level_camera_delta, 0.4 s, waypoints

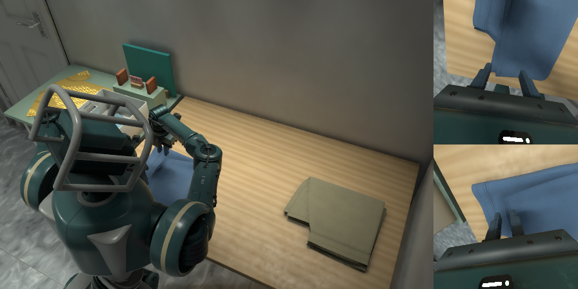R -280 1073 1094, -11 99 13, 87 16 -46, 20. L -349 1040 920, 4 99 15, 88 4 -47, 59. Base. Camera 1958, -4 69 72, 100 6 0

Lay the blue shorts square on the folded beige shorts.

R525493492502501498507 L523502494505500499500 B500500500
